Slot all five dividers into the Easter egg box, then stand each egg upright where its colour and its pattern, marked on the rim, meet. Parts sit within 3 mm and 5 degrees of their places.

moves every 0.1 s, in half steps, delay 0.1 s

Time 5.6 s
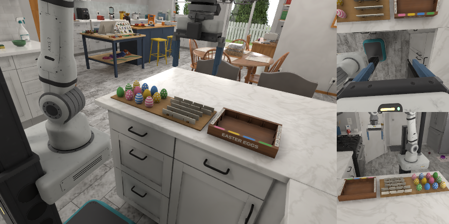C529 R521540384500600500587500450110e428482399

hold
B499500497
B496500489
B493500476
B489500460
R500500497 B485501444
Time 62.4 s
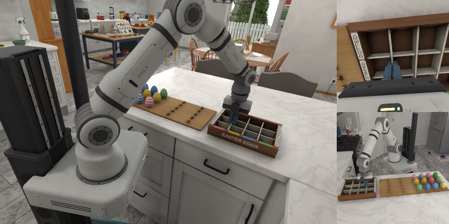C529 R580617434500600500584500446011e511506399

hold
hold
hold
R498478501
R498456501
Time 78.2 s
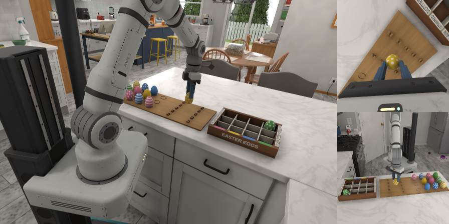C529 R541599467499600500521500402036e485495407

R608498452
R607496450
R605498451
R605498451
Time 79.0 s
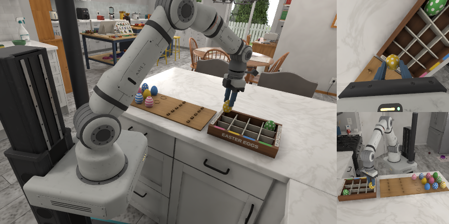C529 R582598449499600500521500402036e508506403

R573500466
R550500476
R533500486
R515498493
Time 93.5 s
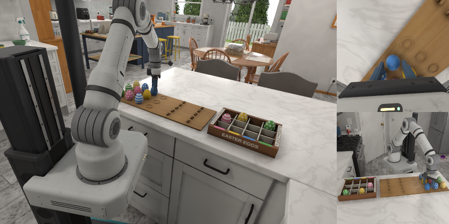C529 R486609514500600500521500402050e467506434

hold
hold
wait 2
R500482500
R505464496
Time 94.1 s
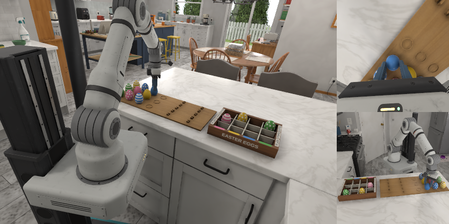C529 R486609514500600500521500402036e467506434

R520452481
R539454460
R561466439
R574480423
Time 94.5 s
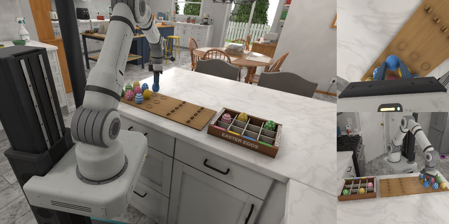C529 R491601509500600500521500402036e469501426

R580490418
R582490417
R583490418
R583490418
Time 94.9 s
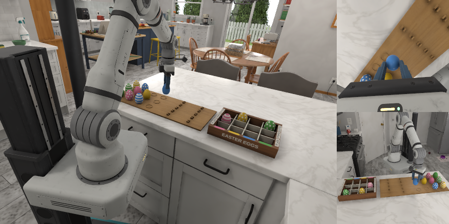C529 R507598492500600500521500402036e474495415

R582492417
R580490418
R580490418
R583490418
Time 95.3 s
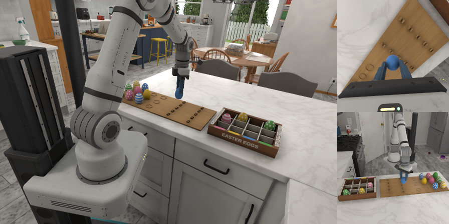C529 R526596473500600501521501402036e479492406

R583492418
R583490418
R580490418
R580490418
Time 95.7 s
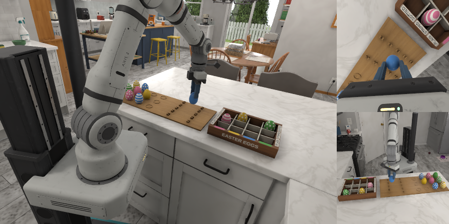C529 R541594459500600500521500402036e484491399

R583490418
R583492418
R583494418
R581494419
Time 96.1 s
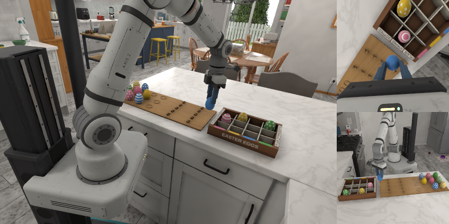C529 R560593440500600500521500402036e490492394

R581494419
R583496418
R583498418
R580500421
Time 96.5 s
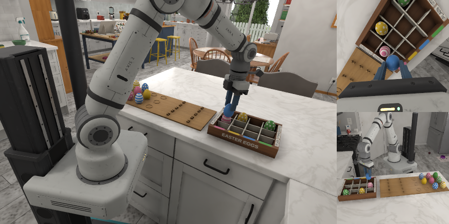C529 R575592425500600500521500402036e499495389

R569500432
R555500444
R539500460
R525500474
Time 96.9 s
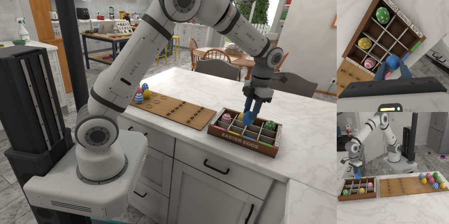C529 R589592412500600500521500402036e506499385

R511498488
hold
hold
hold
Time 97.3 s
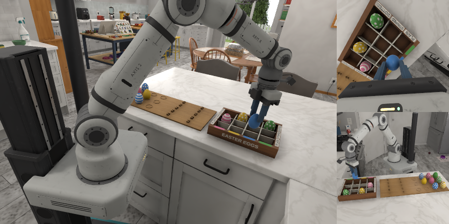C529 R591592409500600500521500402036e507499385

hold
R500516500
R503534500
R503554500
R502562499
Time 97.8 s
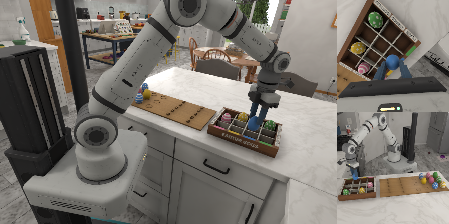C529 R591598409500600500521500402036e509501385

R499556498
R500540500
R498526501
R498518501
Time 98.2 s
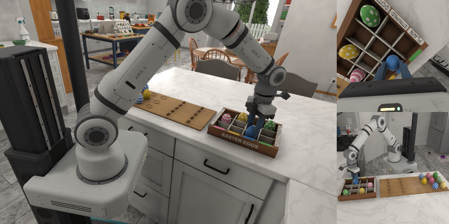C529 R591607409500600500521500402036e513503386

R500510500
R500504500500500500514
R500502500
R500500500
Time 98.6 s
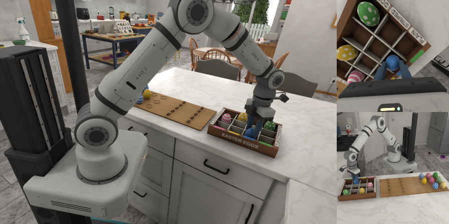C529 R591609409500600500521500402043e513504387

hold
hold
hold
R500478500
R497460503
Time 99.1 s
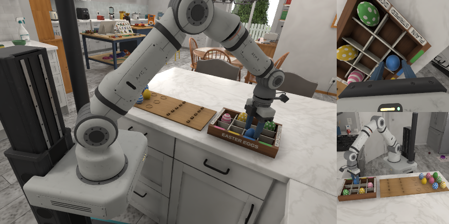C529 R591609409500600500521500402050e513504386

R480454514
R462466529
R439480548
R421494561
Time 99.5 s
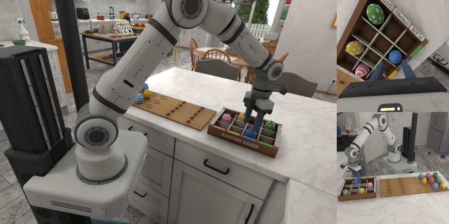C529 R584600415500600500521500402050e506499387

R411500569
R410500570
R408498571
R408498571
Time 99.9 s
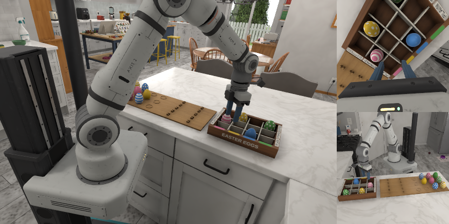C529 R568601427501600500521500402050e495494392

R408500571
R410500570
R408500571
R410500573
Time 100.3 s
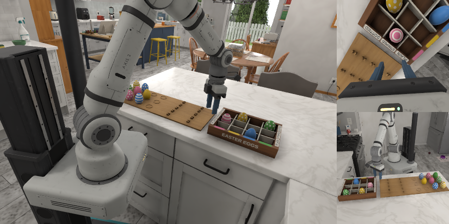C529 R550600442501600500521499402050e486491395

R410500573
R410500570
R410498570
R410500573
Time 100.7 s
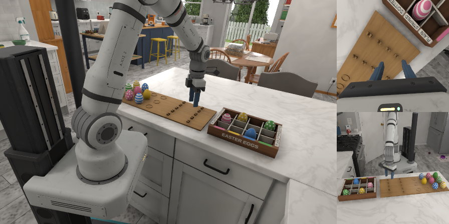C529 R531600456501600500521499402050e478489399

R410500573
R408500571
R410500570
R411500571
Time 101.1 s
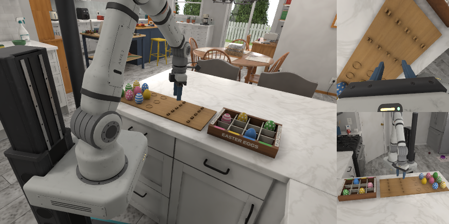C529 R510600473501600500521499402050e472490405

R410500573
R410500573
R411498571
R414500569
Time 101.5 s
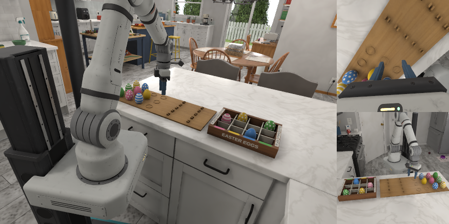C529 R493600486500600500521499402050e466492412

R425500560
R437500550
R457498536
R471500521
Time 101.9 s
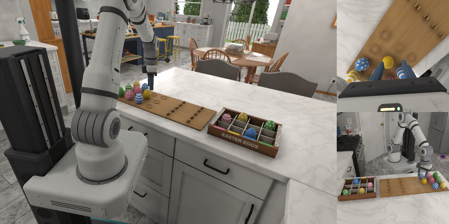C529 R478600498500600500521500402050e462495419

R488500510
hold
hold
hold
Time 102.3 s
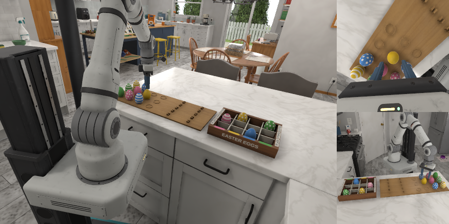C529 R476600499500600500521500402050e461495420

hold
R500514500
R500528500
R500538500
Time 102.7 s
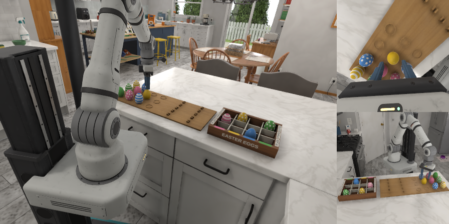C529 R476603499500600500521500402050e462496421

R500536500
R502526499
R500516500
R500508500
